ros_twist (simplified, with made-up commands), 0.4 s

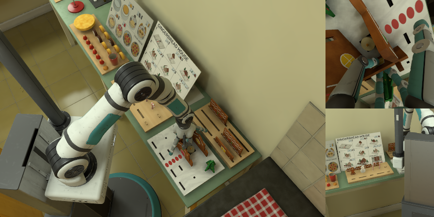R 443 287 67, 1 1 -100, -63 78 0, 14, tips 0 -15 147, 105 -34 136, 9 12 146, -9 12 146, -105 -34 136. Base. Camera 463 -302 1370, -9 50 -86, 99 9 -6

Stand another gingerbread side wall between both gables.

twist: {linear: {x: 0.000, y: 0.002, z: 0.005}, angular: {x: 0.00, y: 0.00, z: 0.00}}
gripper: {position: 0.016}
thumb: {thumb_x: 0.000, thumb_y: -0.003, thumb_z: 0.000}
index: {index_x: 0.007, index_y: -0.003, index_z: -0.007}
middle: {middle_x: 0.003, middle_y: 0.003, middle_z: 0.000}
ring: {ring_x: 0.001, ring_y: 0.006, ring_z: 0.000}
little: {little_x: -0.008, little_y: -0.002, little_z: -0.008}
cmd_vel: {linear: {x: 0.000, y: 0.000}, angular: {z: 0.000}}
